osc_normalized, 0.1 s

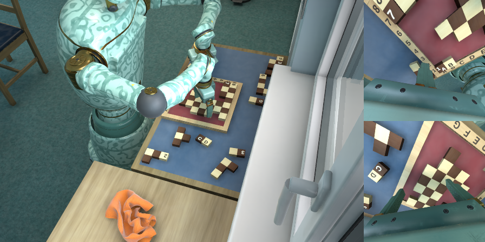R 483 -64 67, 0 0 -100, -67 75 1, 105. L 414 134 68, -8 11 -99, -79 -61 0, 0. Base. Camera 756 -945 1100, -25 58 -78, 94 33 -5

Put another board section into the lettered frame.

[-0.001, -0.009, 0.002, 0.001, 0.001, -0.015, -0.91, -0.003, 0.004, -0.003, 0.000, 0.002, 0.011, 0.27, 0.000, 0.000, 0.000]
